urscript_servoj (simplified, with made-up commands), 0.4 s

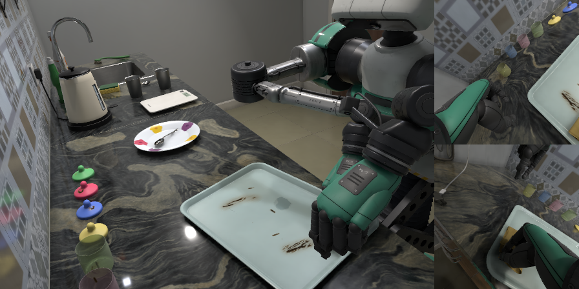R joints 101 4 -94 116 50 -82 101, 349 182 19, -5 17 -98, 95 32 0, 0, tips 16 38 126, 17 52 126, 6 45 62, -10 43 56, -22 42 51. L joints 74 77 -42 122 72 -83 40, 501 297 135, 0 0 -100, -100 1 0, 18, tips 15 -24 125, 15 -69 126, 6 -44 75, -10 -40 66, -21 -39 60. Torso joints 180. Camera 771 584 521, -30 -83 -47, -91 40 -13
right: servoj([1.7694, 0.0692, -1.6365, 2.0290, 0.8664, -1.4258, 1.7629])
right: rq_move(255)
right: set_thumb([0.016, 0.038, 0.126])
right: set_index([0.017, 0.052, 0.126])
right: set_middle([0.006, 0.045, 0.062])
right: set_ring([-0.010, 0.043, 0.056])
right: set_little([-0.022, 0.042, 0.051])
left: servoj([1.2970, 1.3428, -0.7386, 2.1249, 1.2495, -1.4419, 0.6957])
left: rq_move(208)
left: set_thumb([0.015, -0.024, 0.125])
left: set_index([0.015, -0.069, 0.126])
left: set_middle([0.006, -0.044, 0.075])
left: set_ring([-0.010, -0.040, 0.066])
left: set_little([-0.021, -0.039, 0.060])
set_torso([0.180])

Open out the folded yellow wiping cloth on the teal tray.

right: servoj([1.8159, 0.1156, -1.5501, 2.0100, 0.9651, -1.4080, 1.6029])
right: set_thumb([0.015, 0.049, 0.122])
right: set_index([0.018, 0.044, 0.123])
right: set_middle([0.006, 0.045, 0.063])
right: set_little([-0.021, 0.042, 0.051])
left: servoj([1.2979, 1.3412, -0.7387, 2.1250, 1.2485, -1.4437, 0.6964])
left: set_thumb([0.014, -0.024, 0.124])
left: set_middle([0.006, -0.043, 0.075])
left: set_ring([-0.009, -0.040, 0.066])
